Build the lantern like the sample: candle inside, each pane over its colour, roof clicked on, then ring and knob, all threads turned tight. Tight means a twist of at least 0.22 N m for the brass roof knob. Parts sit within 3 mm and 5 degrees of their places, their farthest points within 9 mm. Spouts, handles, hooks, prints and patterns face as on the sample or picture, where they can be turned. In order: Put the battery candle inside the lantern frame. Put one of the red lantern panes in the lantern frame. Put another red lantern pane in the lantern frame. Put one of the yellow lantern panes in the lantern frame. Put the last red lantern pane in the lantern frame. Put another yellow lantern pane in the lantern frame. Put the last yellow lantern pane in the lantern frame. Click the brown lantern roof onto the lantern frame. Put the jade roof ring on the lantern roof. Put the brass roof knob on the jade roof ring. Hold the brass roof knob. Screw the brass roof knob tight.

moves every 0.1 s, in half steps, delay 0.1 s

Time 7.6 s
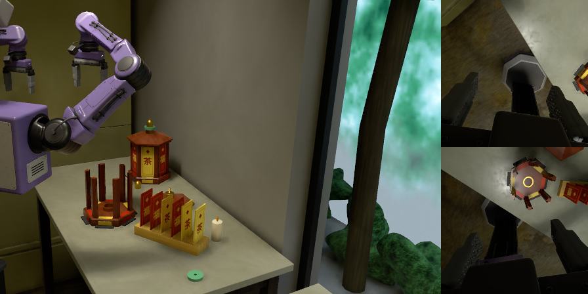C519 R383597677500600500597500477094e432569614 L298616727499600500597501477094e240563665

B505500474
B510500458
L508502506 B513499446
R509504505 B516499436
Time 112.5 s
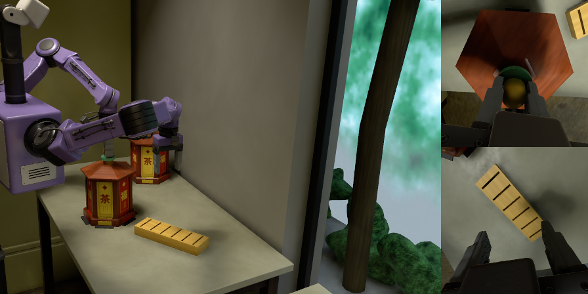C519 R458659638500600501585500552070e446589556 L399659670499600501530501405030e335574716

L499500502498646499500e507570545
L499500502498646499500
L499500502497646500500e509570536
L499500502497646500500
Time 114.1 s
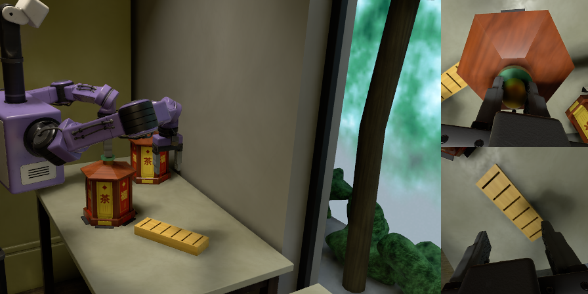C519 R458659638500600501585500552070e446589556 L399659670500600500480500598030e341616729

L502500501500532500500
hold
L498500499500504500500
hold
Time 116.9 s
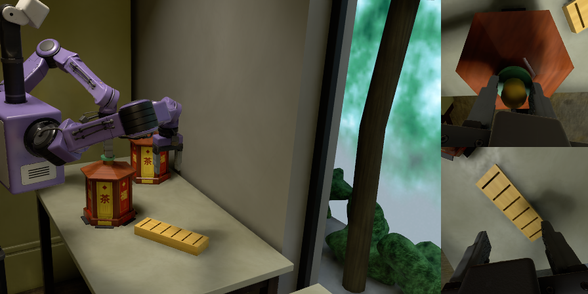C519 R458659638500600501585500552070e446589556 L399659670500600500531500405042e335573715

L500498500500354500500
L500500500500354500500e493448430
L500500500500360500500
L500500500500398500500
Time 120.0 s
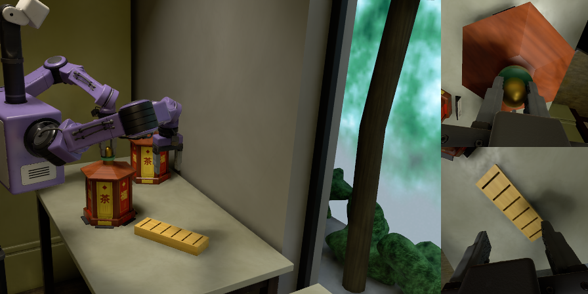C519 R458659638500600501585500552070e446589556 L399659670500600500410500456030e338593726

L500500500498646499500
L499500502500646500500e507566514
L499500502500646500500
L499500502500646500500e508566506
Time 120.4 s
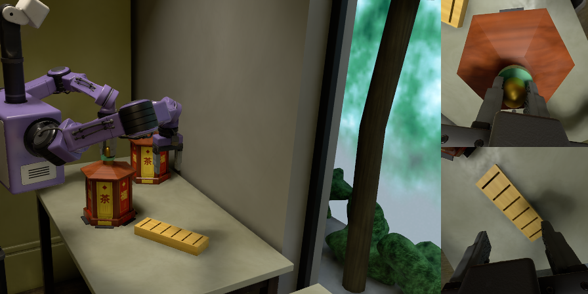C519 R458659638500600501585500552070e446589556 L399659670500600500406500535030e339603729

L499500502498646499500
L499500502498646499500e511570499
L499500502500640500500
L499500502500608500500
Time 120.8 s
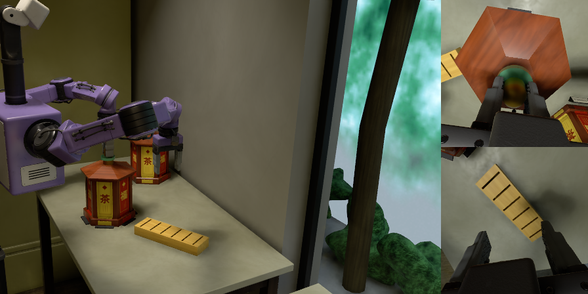C519 R458659638500600501585500552070e446590556 L399659670500600500461500592030e341613730

L499500502500568500513
L499500502500532500500
hold
L500500500
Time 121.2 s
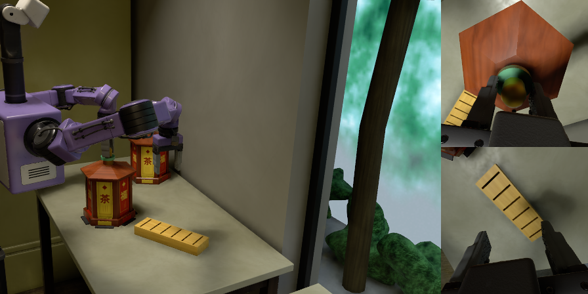C519 R458659638500600501585500552070e446589556 L399659670500600501509499600043e342619729

hold
hold
L500500500499454502500e499488502
L500500500499408502500
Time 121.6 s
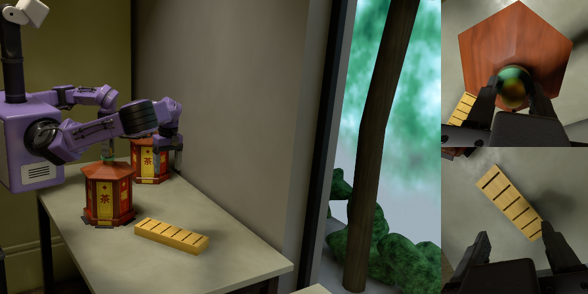C519 R458659638500600501585500552070e446589556 L399659670500600500510500599043e342619729

L500498500500370500500e492448504
L500500500500356500500
L498498499500354500500e491440498
L500498500500352500500
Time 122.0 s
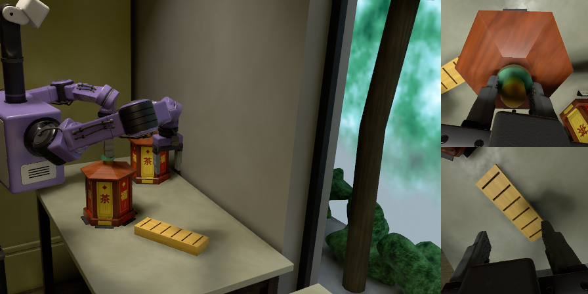C519 R458659638500600501585500552070e446589556 L399659670500600500454500589043e341613729

L500498500500352500500e491436492
L500500500500352500500
L500500500500352500500e493440486
L498500499499354502500
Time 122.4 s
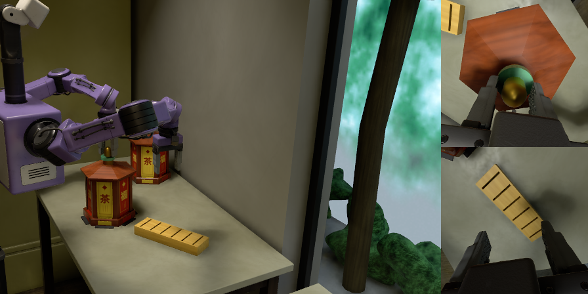C519 R458659638500600501585500552070e446589556 L399659670500600500407500537043e339602729

L500498500499354502500e491440482
L500498500499352502500
L500498500502352501500e490434474
L500500500502352501500
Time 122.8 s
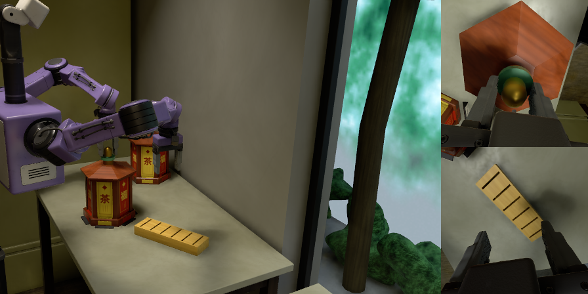C519 R458659638500600501585500552070e446589556 L399659670500600500415500448043e337592726

L500500500502352501500e491438467
L500500500500352500500
L500498500500352500500e489440463
L500498500500354500500
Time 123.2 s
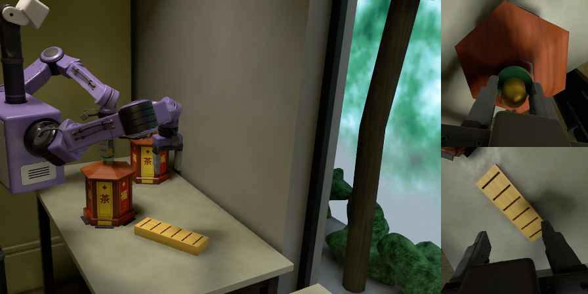C519 R458659638500600501585500552070e446589556 L399659670500600500481500402043e336581720

L500498500500354500500e490440453
L500500500500352500500
L500500500500352500500e490442440
L500500500500352500500
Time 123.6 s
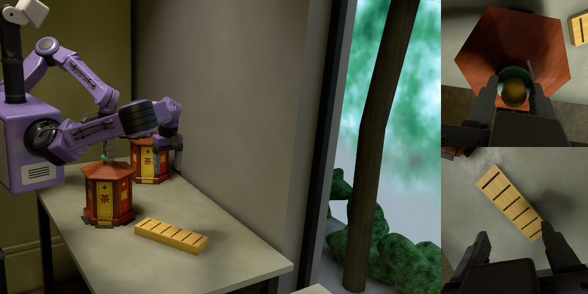C519 R458659638500600501585500552070e446589556 L399659670500600500550500413043e335571713

L500498500500354500500e491448433
L500498500500360500500
L500498500500398500500
L500500500500442500500
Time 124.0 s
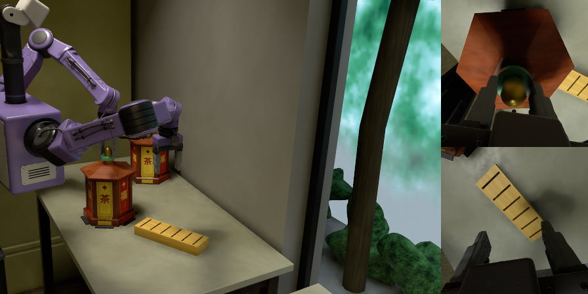C519 R458659638500600501585500552070e446589556 L399659670500600500598500478043e333562701

hold
L499500502500496500483
hold
hold
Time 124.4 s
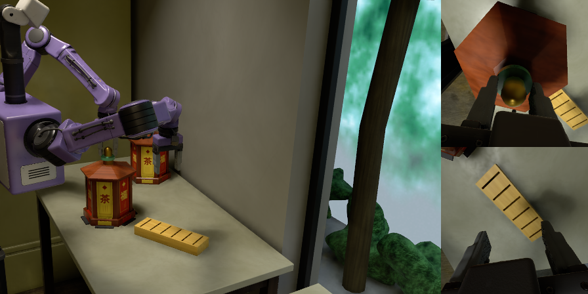C519 R458659638500600501585500552070e446589556 L399659670500600500599500513043e333559697

hold
hold
L502500501500500500495
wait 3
L500500500500546500500e500516531
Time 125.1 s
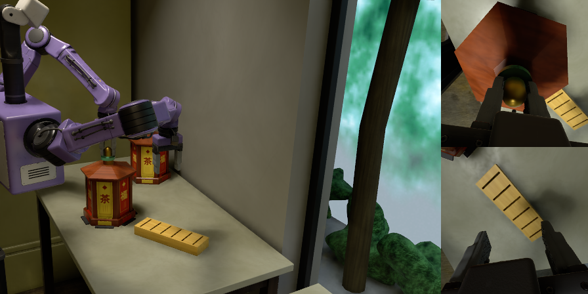C519 R458659638500600501585500552070e446589556 L399659670500600500599500513030e333559697

L500500500500590500500
L499500502498628499500e506548575
L499500502498642499500
L500500500498646499500e508560574
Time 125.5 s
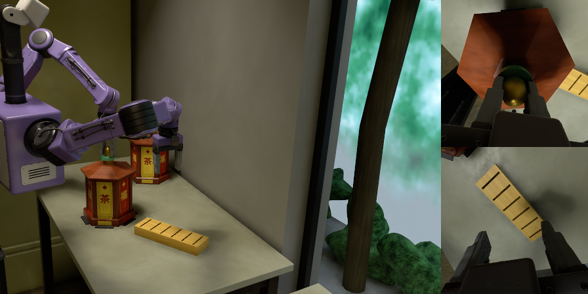C519 R458659638500600501585500552070e446589556 L399659670500600500594500466030e334563703

L502500501498646499500
L502500501498646499500e509566562
L502500501498646499500
L502500501498646499500e508568553
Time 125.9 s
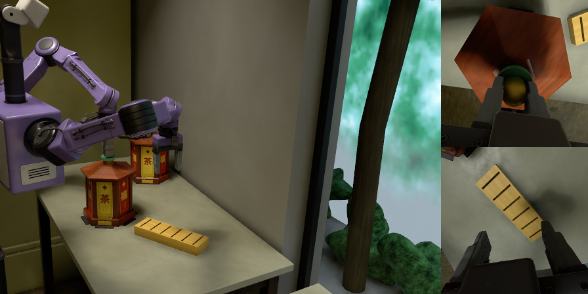C519 R458659638500600501585500552070e446589556 L399659670500600500540501408030e335572714

L502500501498644499500
L500498500498644499500e508570543
L500498500498646499500
L500498500498646499500e509570533
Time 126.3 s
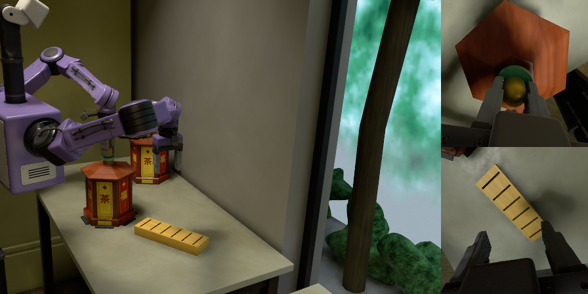C519 R458659638500600501585500552070e446589556 L399659670500600501461501408030e336582721

L500498500498646499500
L500498500499646502500e511568525
L500498500500646500500
L500498500500646500500e512568517
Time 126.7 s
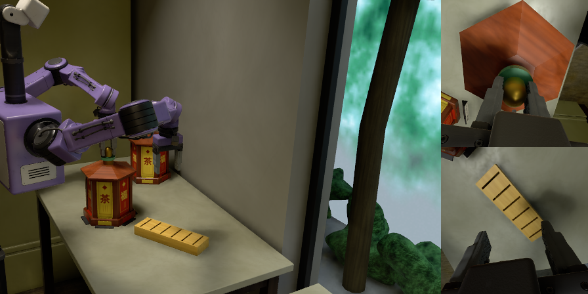C519 R458659638500600501585500552070e446589556 L399659670500600500406500465030e338593726

L500498500500646500500
L500498500500646500500e508564512
L500498500500646500500
L500498500500646500500e508564506
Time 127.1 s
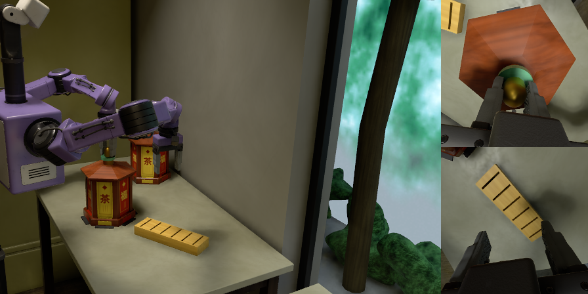C519 R458659638500600501585500552070e446589556 L399659670500600500406500535030e339603729

L497498500499646502500
L497498500500646500500e510568500
L499498502500640500500
L499498502500608500500
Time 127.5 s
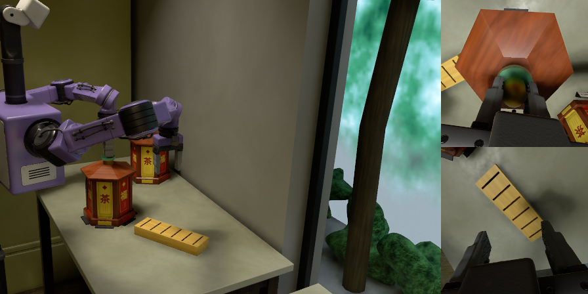C519 R458659638500600501585500552070e446589556 L399659670500600500470500596030e341613729

L499498502500568500512
L499498502500532500500
hold
hold
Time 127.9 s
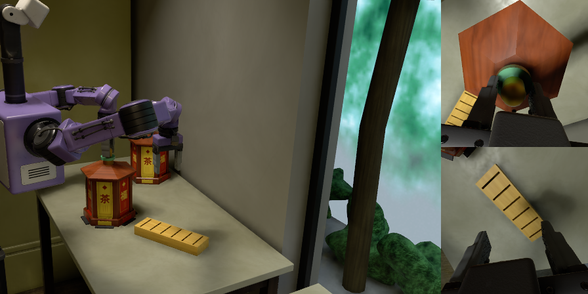C519 R458659638500600501585500552070e446589556 L399658670500600501509499600042e342619729

hold
hold
L498500499500454500500e497490503
L498500499500408500500
L500500500500370500500
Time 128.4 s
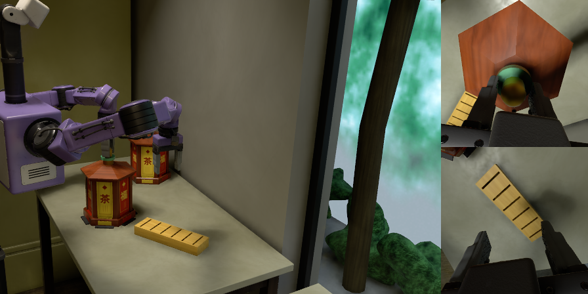C519 R458659638500600501585500552070e446589556 L399659670500600501510500600042e342619729

L500500500500358500500e490438502
L500498500500354500500
L500498500500352500500e490440497
L500498500500352500500
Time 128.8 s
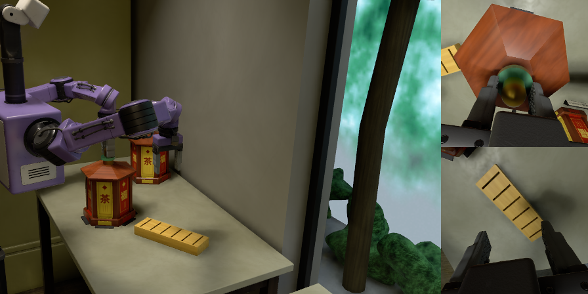C519 R458659638500600501585500552070e446589556 L399659670500600500437500578042e340610729

L500500500500352500500e488438493
L500498500500352500500
L500500500500352500500e490440487
L500500500500352500500
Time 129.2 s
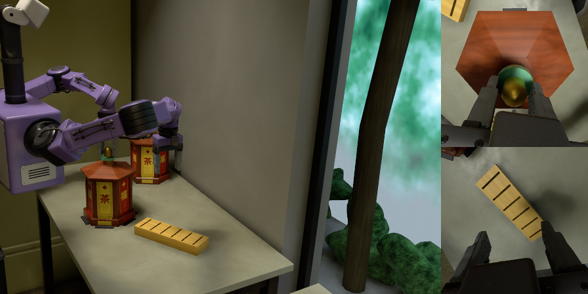C519 R458659638500600501585500552070e446589556 L399659670500600500400500507042e339599728

L500500500500352500500e491440480
L500498500499354502500
L500498500499354502500e489438473
L500498500500352500500e490438468
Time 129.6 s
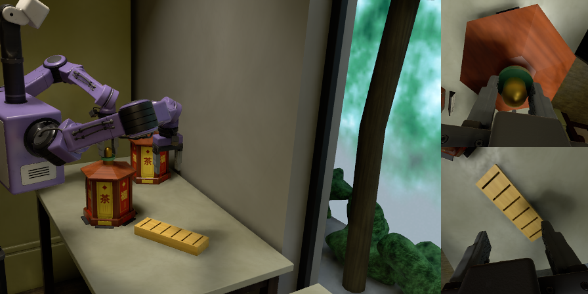C519 R458659638500600501585500552070e446589556 L399659670500600500427500431042e337589725

L500500500500352500500
L500500500500352500500e491436461
L500500500500352500500
L500498500500352500500e491438451
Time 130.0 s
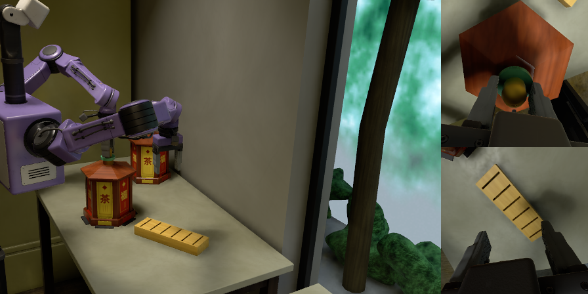C519 R458659638500600501585500552070e446589556 L399659670500600500501500400042e336579719

L500498500500352500500
L500498500499354502500e490444443
L500500500499354502500
L500500500500354500500e492448431
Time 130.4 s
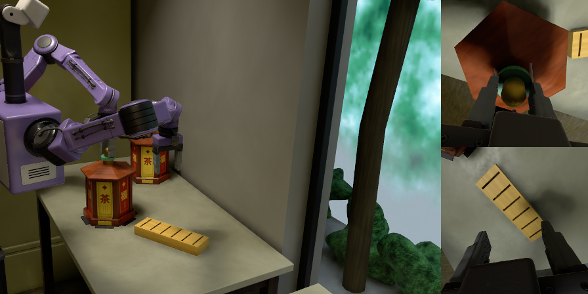C519 R458659638500600501585500552070e446589556 L399659670500600500567500426042e334568710

L500498500500360500500
L500498500500398500500
L499498502500442500500
hold
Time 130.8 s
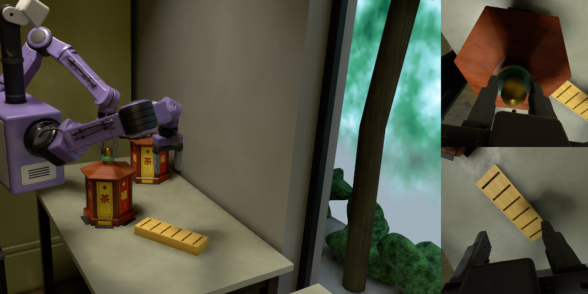C519 R458659638500600501585500552070e446589556 L399659670500600500600500503042e333560699

L499500502500496500484
L500500500500500500500
hold
hold
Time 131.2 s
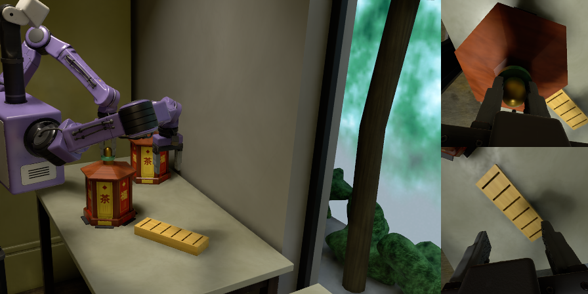C519 R458659638500600501585500552070e446589556 L399658670500600500599500513031e333559698

hold
L500500500500500500495
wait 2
L500500500500546500500e504518529
L500500500500592500500
L500500500500630500500e508548572
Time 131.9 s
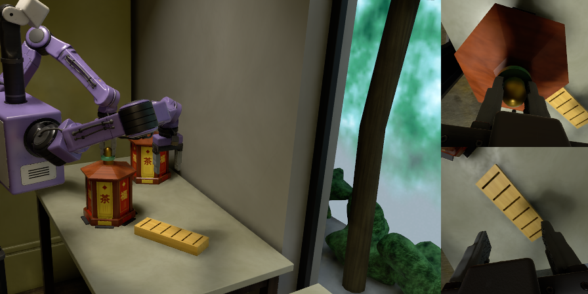C519 R458659638500600501585500552070e446589556 L399659670500600500600500503030e333560698

L498500499500642500500
L498500499498644499500e510562573
L498500499498646499500
L498500499497646500500e509568565
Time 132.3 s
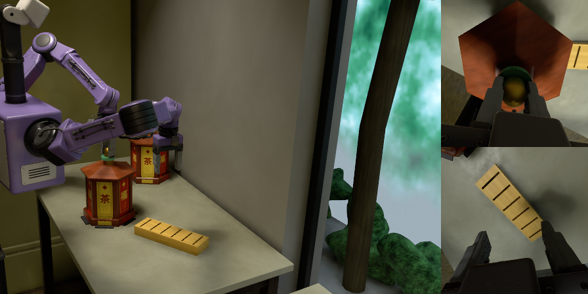C519 R458659638500600501585500552070e446589556 L399659670500600501573500432030e334567709

L498500499497646500500
L498500499498646499500e509568552
L498500499498644499500
L497500500498644499500e508570543
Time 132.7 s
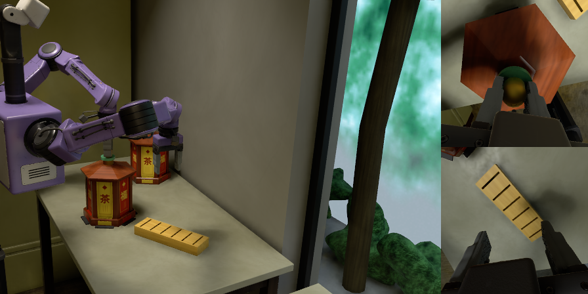C519 R458659638500600501585500552070e446589556 L399659670500600501500501400030e336577718

L499500502498646499500
L499500502497646500500e508572535
L499500502500646500500
L499500502499646502500e511570525
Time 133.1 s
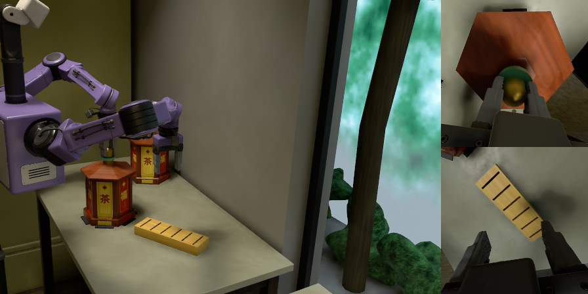C519 R458659638500600501585500552070e446589556 L399659670500600501428500431030e337588724

L499500502499646502500
L499500502497646500500e507566519
L499500502497646500500e508566515
L499500502499646502500
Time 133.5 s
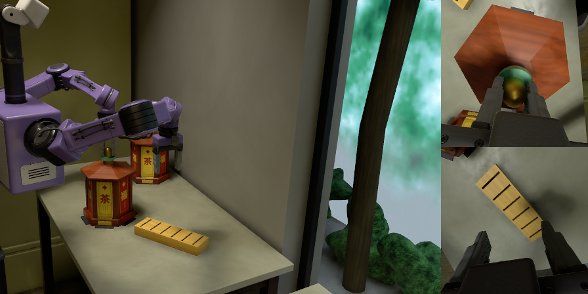C519 R458659638500600501585500552070e446589556 L399659669500600500400500505030e339598728

L500500503500646500500e508564509
L500500503500646500500e508564506
L500500503500646500500e512570502
L500500503500646500500
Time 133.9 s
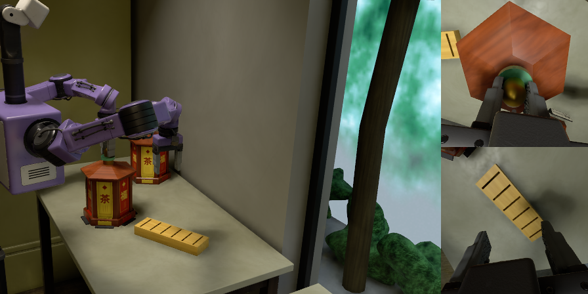C519 R458659638500600501585500552070e446589556 L399659669500600500435500576030e340609729

L500500503500640500500e511560496
L500500503498608499500
L502500501498568499512
L502500501498532499500
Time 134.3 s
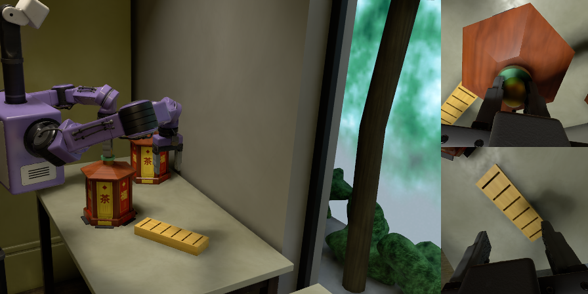C519 R458659638500600501585500552070e446589556 L399659670500600500501500600032e342618729

L500500500
L498500499500504500500
hold
hold
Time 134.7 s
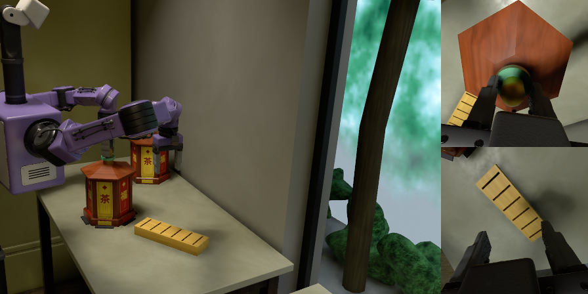C519 R458659638500600501585500552070e446589556 L399659670500600500511500599042e342620729

hold
hold
L500498500500454500500e499482502
L500498500500408500500
L500498500500370500500e492446504
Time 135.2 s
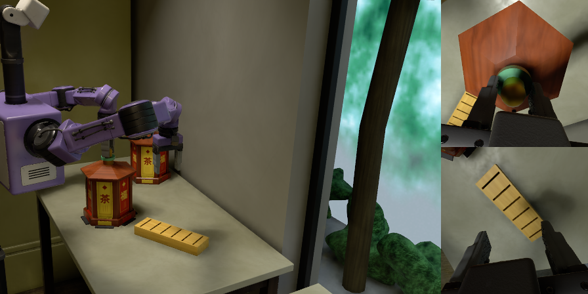C519 R458659638500600501585500552070e446589556 L399659670500600500507500600042e342620729

L500500500500356500500
L500500500500354500500e490438500
L500500500500352500500
L500500500500352500500e489436494
